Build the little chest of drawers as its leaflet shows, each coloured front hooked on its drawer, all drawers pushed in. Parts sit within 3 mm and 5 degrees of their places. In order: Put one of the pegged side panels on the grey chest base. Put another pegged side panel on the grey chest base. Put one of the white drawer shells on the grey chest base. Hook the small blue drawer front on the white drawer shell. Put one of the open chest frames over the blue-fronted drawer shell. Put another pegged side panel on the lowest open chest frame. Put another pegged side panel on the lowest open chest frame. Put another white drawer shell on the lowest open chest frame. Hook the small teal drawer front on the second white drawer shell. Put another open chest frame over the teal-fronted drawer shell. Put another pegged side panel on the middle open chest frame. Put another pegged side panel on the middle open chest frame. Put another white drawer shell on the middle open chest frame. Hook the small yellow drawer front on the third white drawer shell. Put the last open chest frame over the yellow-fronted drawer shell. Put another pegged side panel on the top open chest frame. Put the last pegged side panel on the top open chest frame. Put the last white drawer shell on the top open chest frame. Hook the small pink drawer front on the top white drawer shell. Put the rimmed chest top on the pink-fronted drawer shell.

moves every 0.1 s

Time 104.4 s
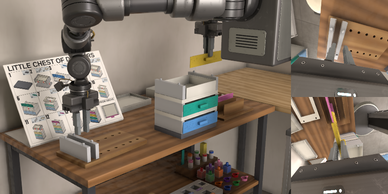C516 R560582674500600500569500427010e594487721 L449625579500600500568500574024e460520530

R486500442e451495463
R492500441e455496461
R493500441
R492500440499501501500
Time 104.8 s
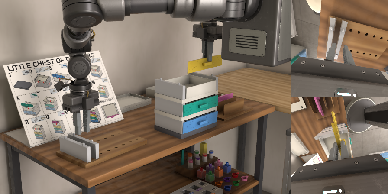C516 R557582651500600500568500427010e576486705 L449625579500600500568500574024e460521530

R490506446
R491517457
R493525472
R496527488
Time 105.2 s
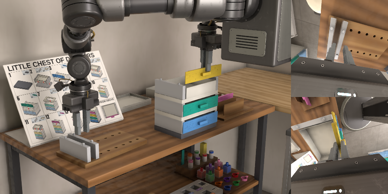C516 R553589635500600500567500426010e563491690 L449625579500600500568500574024e460521530

R499521498500500500500
R500511501
hold
hold
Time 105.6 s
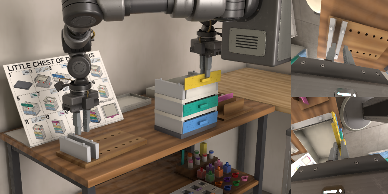C516 R553593635500600500567500426010e561495689 L449625579500600500568500574024e460520530

R499501502500499500500
R497503504500498500500
R497505504
R498505503
